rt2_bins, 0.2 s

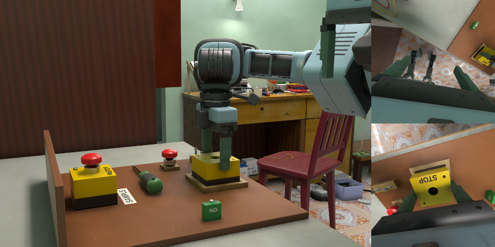R 368 -389 69, 0 0 -100, 28 96 0, 79. L 359 -69 275, 0 0 -100, 0 -100 0, 110. Base. Camera 936 244 312, -60 -78 -19, -79 61 -1

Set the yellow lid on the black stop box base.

0 128 128 130 128 128 128 28 128 128 128 128 128 128 0 128 128 128
